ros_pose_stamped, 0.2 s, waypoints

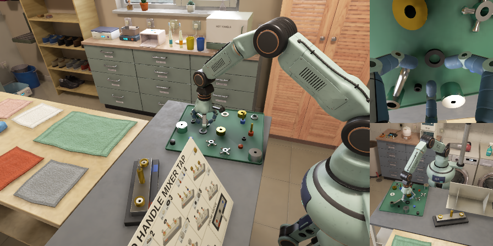R 543 -212 43, 1 0 -100, 68 73 0, 45, tips 0 -31 133, 27 15 133, -26 15 132. Base. Camera 262 685 738, 32 -75 -59, -93 -36 -5
pose: {position: {x: 0.5432, y: -0.2121, z: 0.0430}, orientation: {x: 0.364, y: 0.931, z: 0.002, w: 0.002}}
gripper: {position: 0.0451}
thumb: {thumb_x: 0.0000, thumb_y: -0.0308, thumb_z: 0.1329}
index: {index_x: 0.0267, index_y: 0.0150, index_z: 0.1329}
middle: {middle_x: -0.0262, middle_y: 0.0152, middle_z: 0.1325}
base: {forward: 0.0000, left: 0.0000, turn_left: 0.000}

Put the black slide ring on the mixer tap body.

pose: {position: {x: 0.5465, y: -0.2056, z: 0.0035}, orientation: {x: 0.364, y: 0.932, z: 0.001, w: 0.003}}
gripper: {position: 0.0440}
thumb: {thumb_x: 0.0000, thumb_y: -0.0307, thumb_z: 0.1329}
index: {index_x: 0.0265, index_y: 0.0151, index_z: 0.1330}
middle: {middle_x: -0.0261, middle_y: 0.0147, middle_z: 0.1324}
base: {forward: 0.0002, left: 0.0004, turn_left: 0.000}
